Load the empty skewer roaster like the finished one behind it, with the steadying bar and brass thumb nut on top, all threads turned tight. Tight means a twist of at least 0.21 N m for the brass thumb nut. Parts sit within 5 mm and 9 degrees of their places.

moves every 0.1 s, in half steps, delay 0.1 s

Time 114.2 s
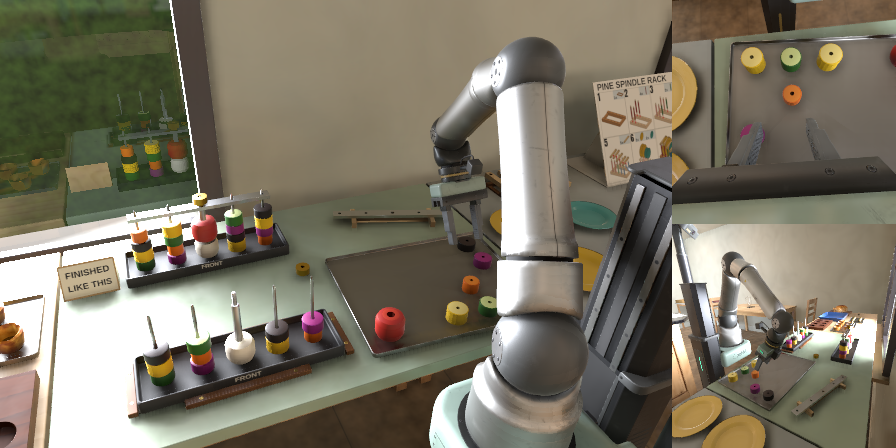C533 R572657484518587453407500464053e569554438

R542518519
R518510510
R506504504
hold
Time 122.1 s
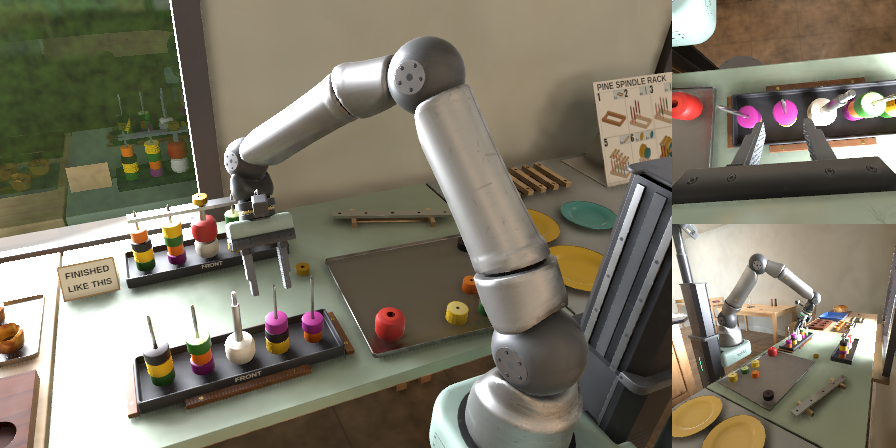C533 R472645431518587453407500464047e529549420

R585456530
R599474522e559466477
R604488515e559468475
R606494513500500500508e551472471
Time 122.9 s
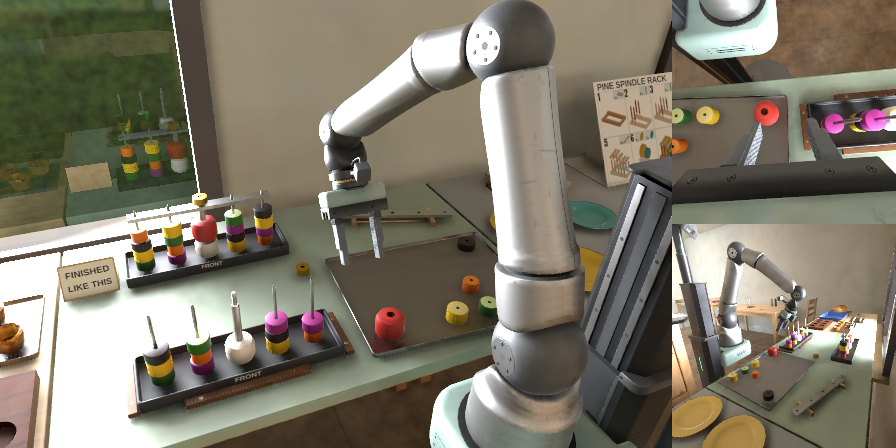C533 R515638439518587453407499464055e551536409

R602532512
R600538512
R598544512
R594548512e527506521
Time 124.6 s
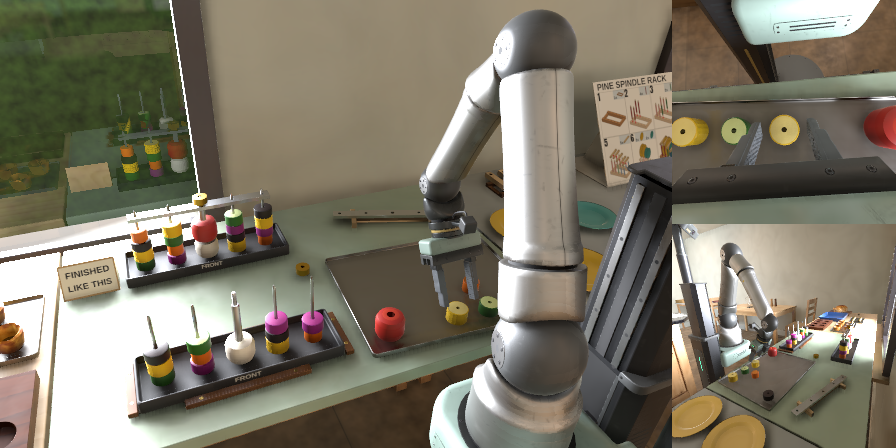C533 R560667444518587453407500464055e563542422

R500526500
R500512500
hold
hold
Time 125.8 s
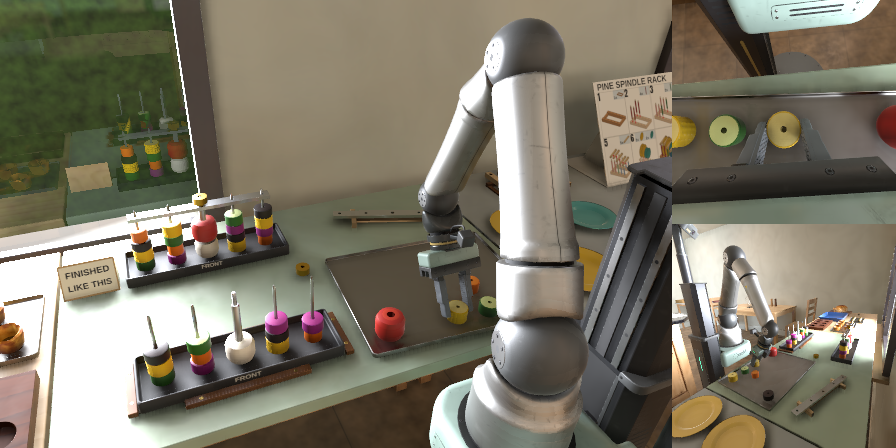C533 R560672444518587453407500464040e562545427

R464434493e497468450
R440428487e491470446
R426434484e483476450
R416438482e481482458
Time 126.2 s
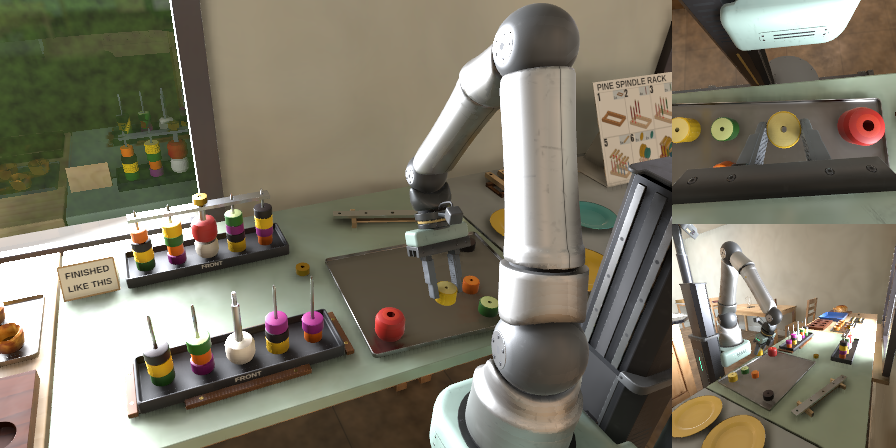C533 R551658442518587454407500464040e561538416

R411440480
R411442480
R411444480
R411446480
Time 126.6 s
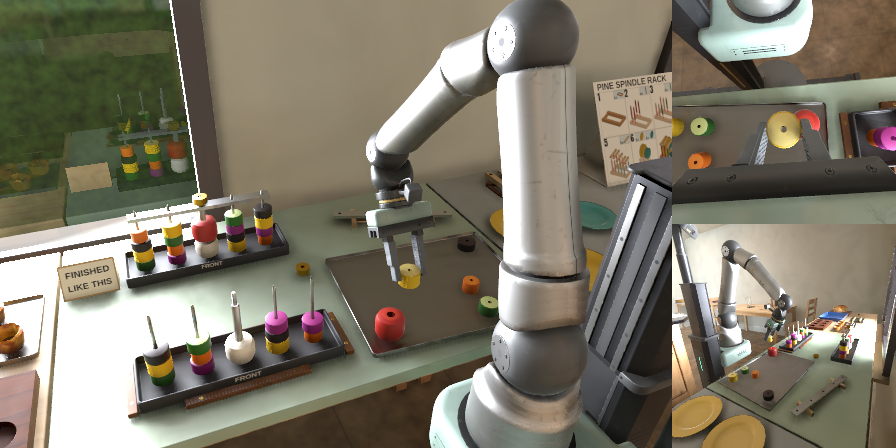C533 R531645438518587454407500464040e556535408

R409448480
R407450480
R405454480
R403466478e474510513
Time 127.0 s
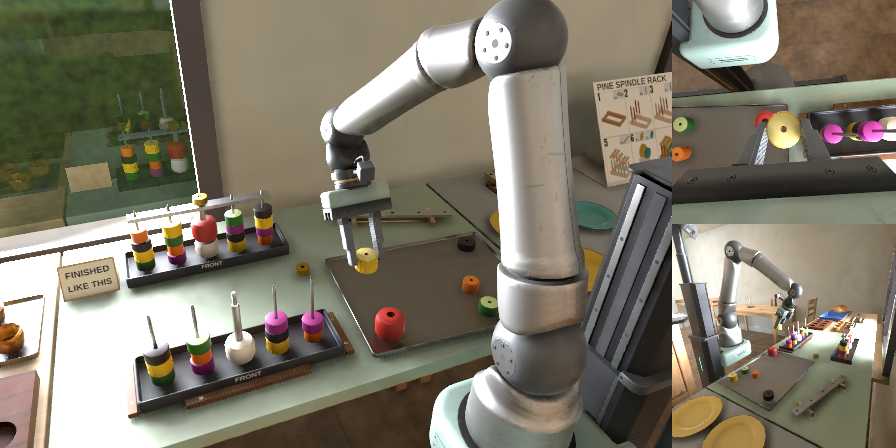C533 R511633433518587454407500464040e552534404

R401484478e471514525
R418502482
R446516489
R474518495
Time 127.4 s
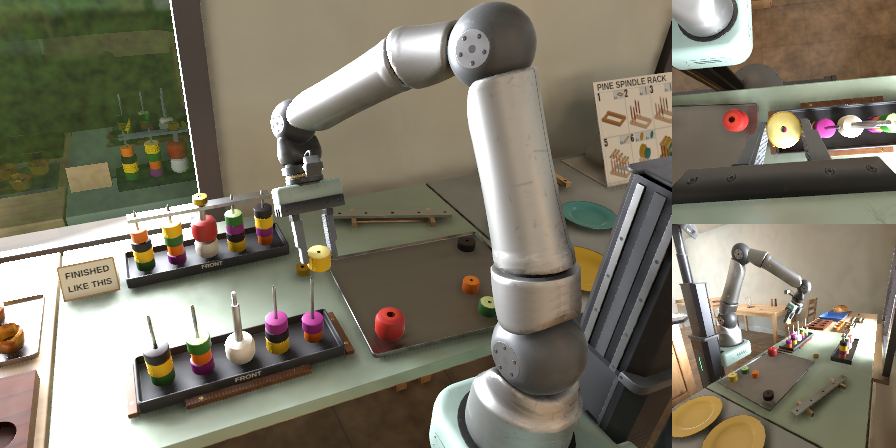C533 R492631429519587453407500463040e545537408

R492510498
hold
hold
hold
R500504500
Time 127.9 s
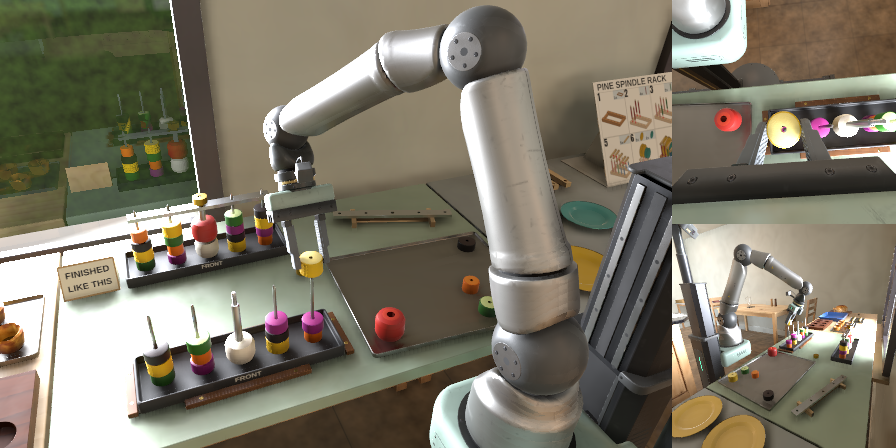C533 R490633429518587453407500464040e543538410

R500510502
R500518502
R500526500
R500534500
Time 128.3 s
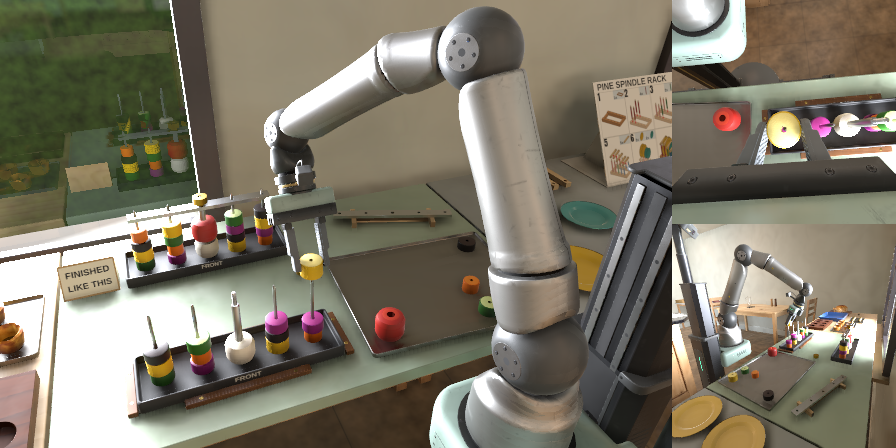C533 R490635429518587453407500464040e542539411

R500538500
R500548500
R500556500
R500558500
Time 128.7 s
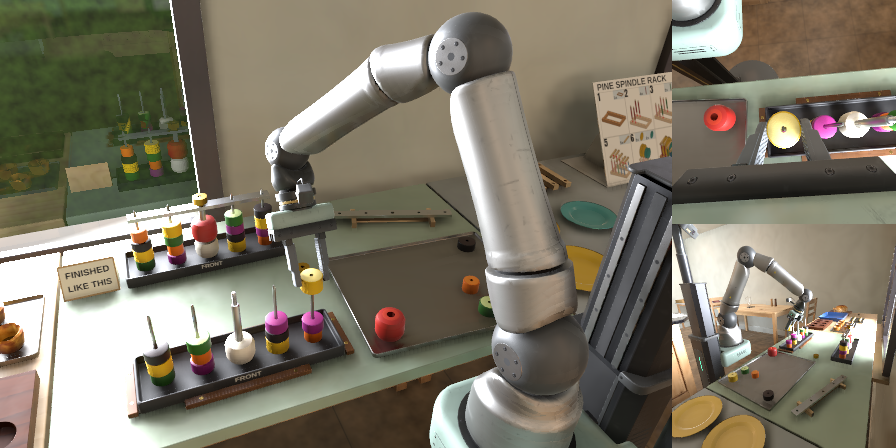C533 R490644429518587453407500464040e540541414

R500556500
R500548500e491520526
R500536500
R500524500
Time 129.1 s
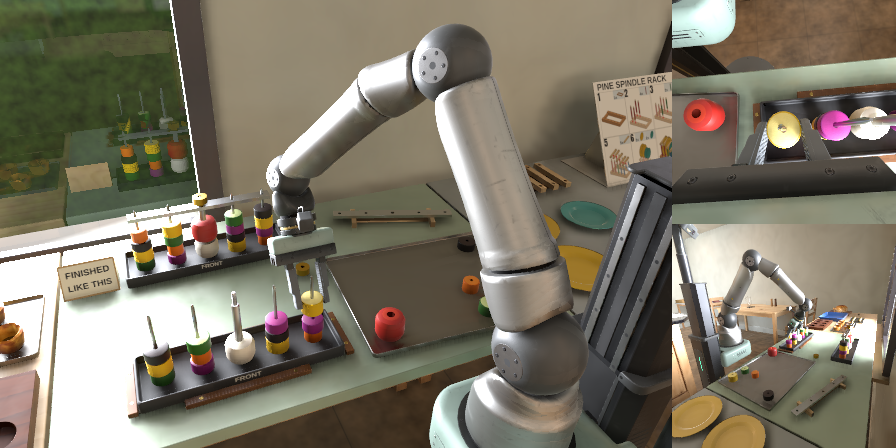C533 R490656429518586453407500464040e536546420

R500516500500500500509
hold
hold
hold
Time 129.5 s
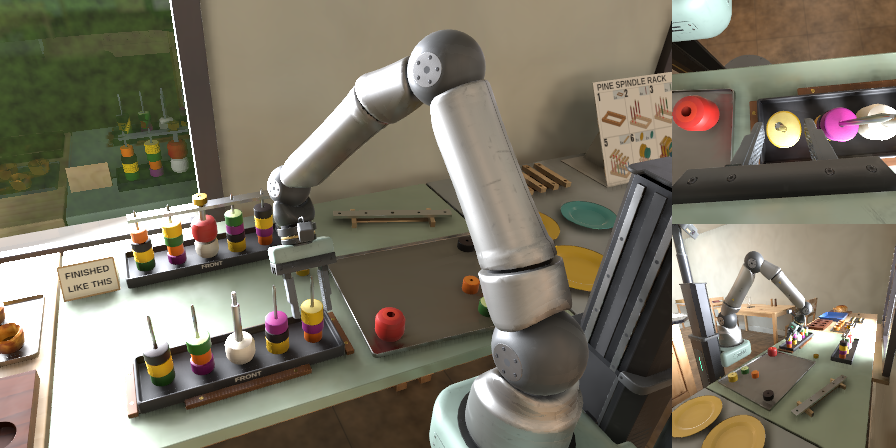C533 R490660429518586453407500464049e535547422

hold
hold
R498486506
R494470516
R489450528
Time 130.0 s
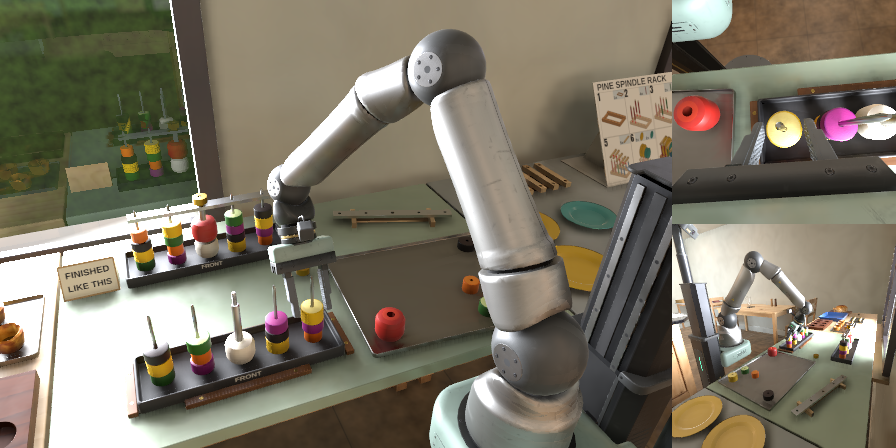C533 R489659429518586453407500464049e536547422

R493438534
R521446530
R554466519
R578494504
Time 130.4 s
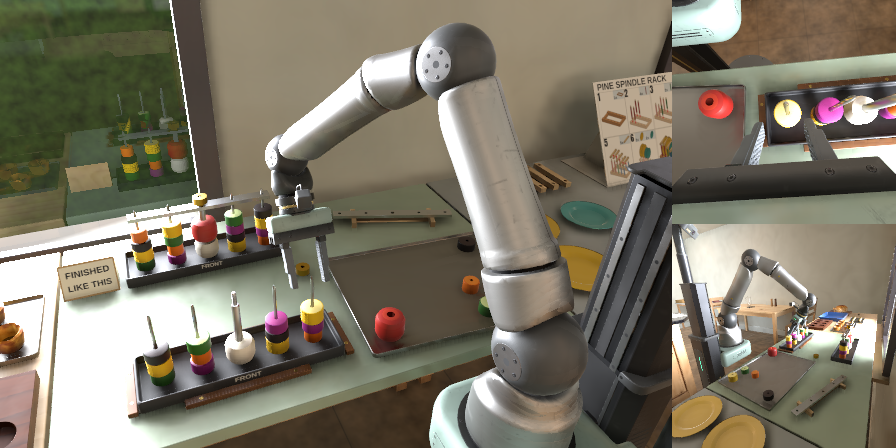C533 R490647436518587453407500464049e539544419

R588516494500500500520
R590526490e540482485
R590526488e538484487
R586528488
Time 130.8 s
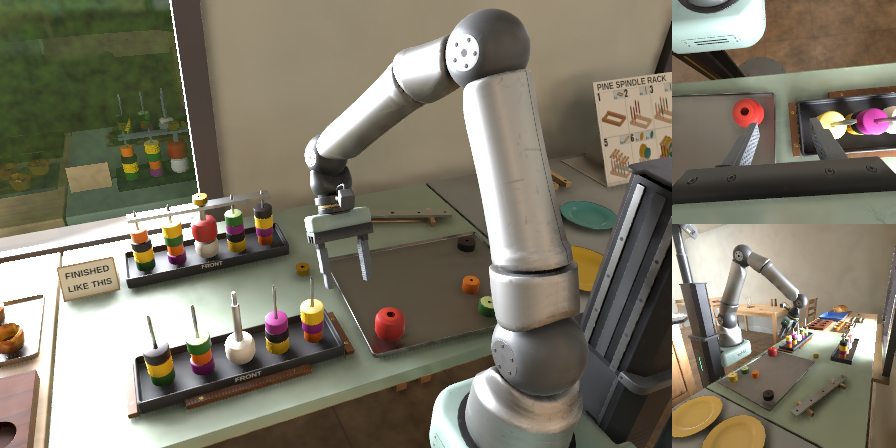C533 R508649435518587453407500464069e547539414

R576528490
R554528495
R528526497
R510516498
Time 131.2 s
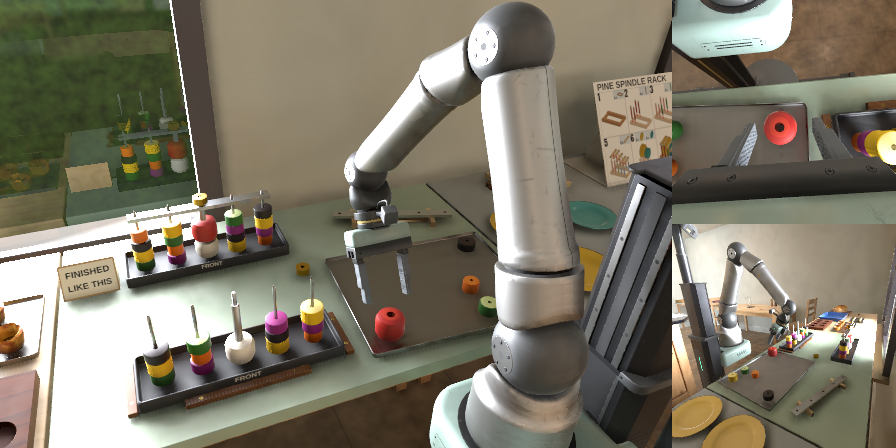C533 R525655433518587453407499464069e552537413

hold
hold
hold
R500520500
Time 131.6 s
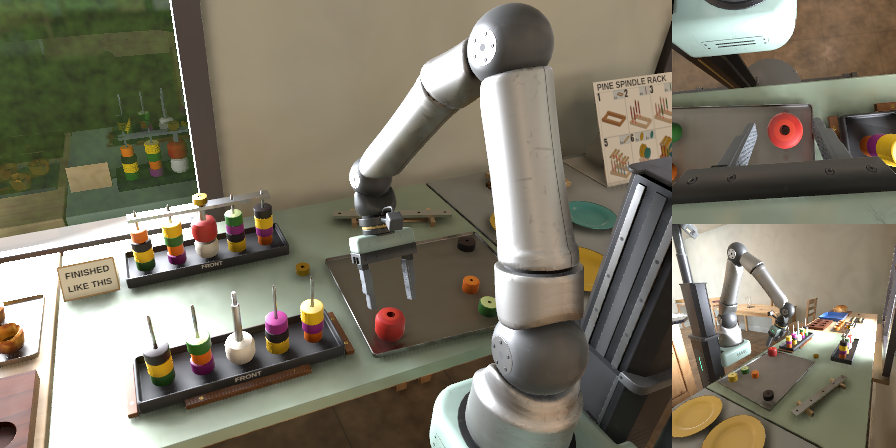C533 R526657433518587453407500464069e552538414

R500540500
R500552500
R500552500
R500540500
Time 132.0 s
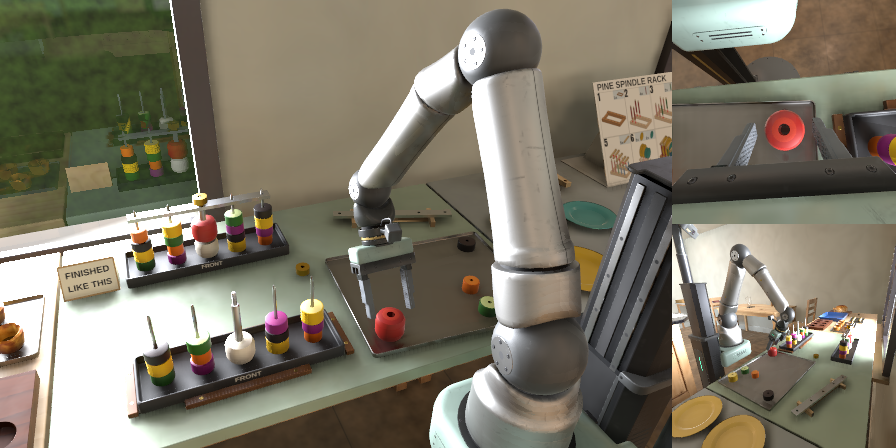C533 R526664433518586453407500464069e550541419

R500526500
R500514500
Re504504504
hold
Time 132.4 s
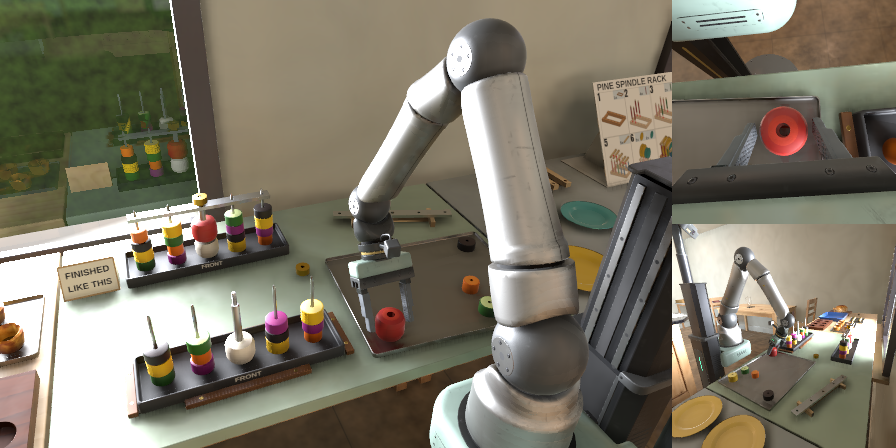C533 R526671433518586453407500464069e548544424

hold
R500498500500500500484
hold
R500500500
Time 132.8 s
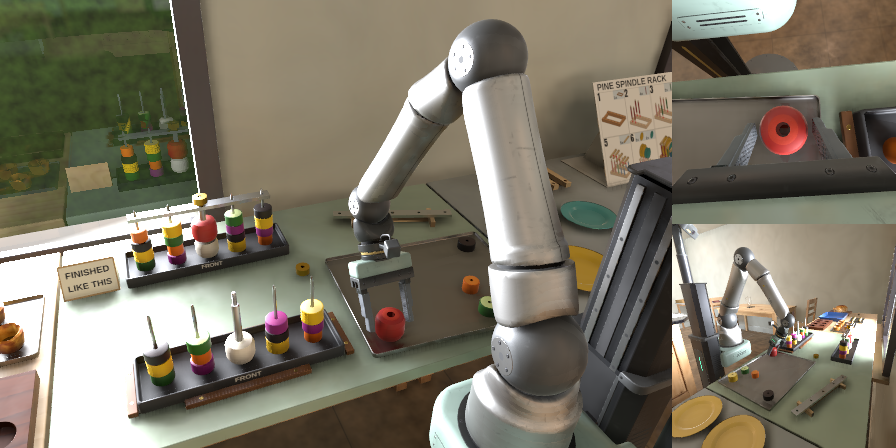C533 R526671433518587453407500464058e549544424

hold
R500498500
R500484500
R498464500
R490438498
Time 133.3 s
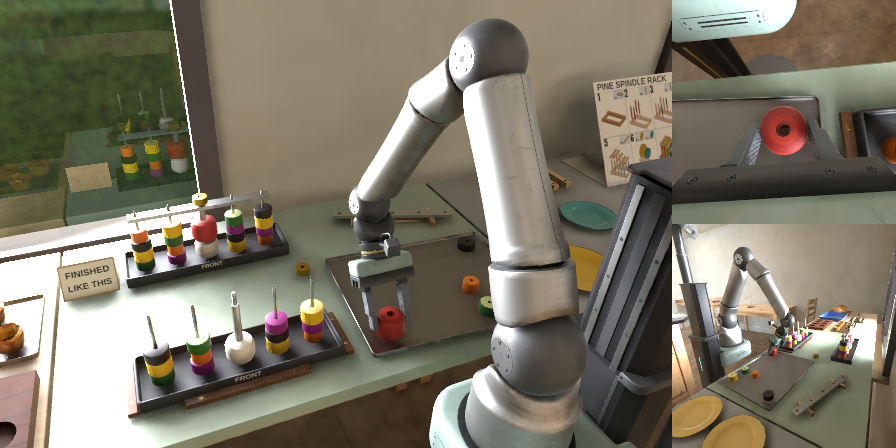C533 R526670433518587453407500464055e549544422

R480416494
R470408491
R460410489
R452412489
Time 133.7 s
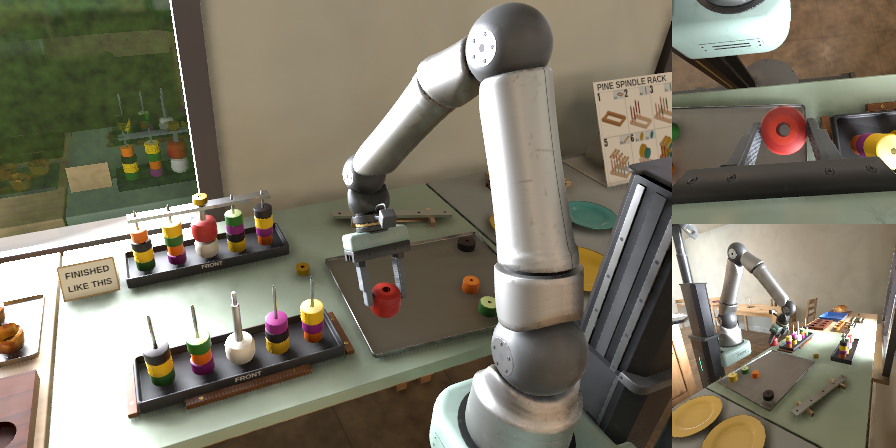C533 R522653432518587454407500464055e552537411

R446416487e503486466
R436428484e498492480
R426440482e488498492
R413456478
